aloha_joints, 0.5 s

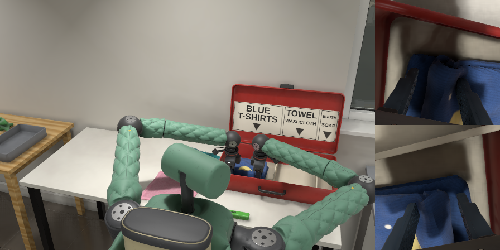R joints 91 41 -89 105 86 -89 -26, 783 -135 57, 9 1 -100, -100 0 -9, 50. L joints 105 27 -107 100 96 -76 -19, 783 8 56, 9 0 -100, 100 0 9, 50. Torso joints 459. Base. Camera -824 -317 1146, 85 29 -44, 32 -95 -3
[1.839, 0.471, -1.874, 1.754, 1.679, -1.324, -0.326, 0.45, 1.595, 0.715, -1.557, 1.834, 1.509, -1.546, -0.453, 0.46, 0.459, 0.000, 0.000, 0.000]

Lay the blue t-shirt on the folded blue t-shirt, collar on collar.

[1.842, 0.476, -1.872, 1.771, 1.679, -1.327, -0.314, 0.51, 1.596, 0.721, -1.556, 1.855, 1.503, -1.549, -0.438, 0.51, 0.459, 0.000, 0.000, 0.000]
